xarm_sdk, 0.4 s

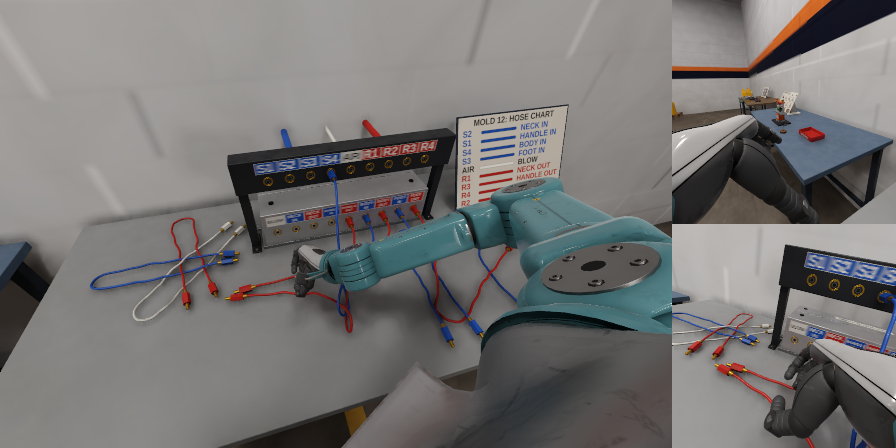R 464 -249 913, 28 41 -87, 88 -47 6, 16, tips 17 25 107, 17 69 107, 7 43 74. L 394 476 1064, 68 -21 -70, -52 -82 -25, 72, tips 15 12 123, 16 -106 124, 6 -44 74. Base. Head -42 42. Camera 106 -56 1449, 55 -50 -67, -67 -74 0
right.set_servo_cartesian([464.2, -248.9, 913.4, 176.2, -29.6, 64.1])
right.set_gripper_position(144)
right.move_thumb(16.8, 24.8, 106.5)
right.move_index(17.1, 68.6, 107.1)
right.move_middle(6.6, 43.3, 73.8)
left.set_servo_cartesian([394.3, 475.8, 1064.4, -160.2, -41.5, -45.9])
left.set_gripper_position(636)
left.move_thumb(15.2, 12.3, 123.0)
left.move_index(15.6, -105.5, 123.8)
left.move_middle(6.1, -43.6, 74.0)
base.move(0.0, 0.0, 0.0)
head.move(-42.0, 42.1)

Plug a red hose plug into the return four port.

right.set_servo_cartesian([451.6, -237.5, 904.2, 175.1, -27.8, 70.1])
right.set_gripper_position(149)
right.move_thumb(16.2, 25.1, 106.2)
right.move_index(17.1, 68.6, 108.1)
right.move_middle(6.7, 43.3, 74.0)
left.set_servo_cartesian([394.2, 475.7, 1064.4, -160.2, -41.5, -45.9])
left.move_thumb(15.2, 11.9, 123.1)
left.move_index(15.8, -105.7, 124.2)
left.move_middle(6.2, -43.6, 73.9)
head.move(-41.9, 42.1)
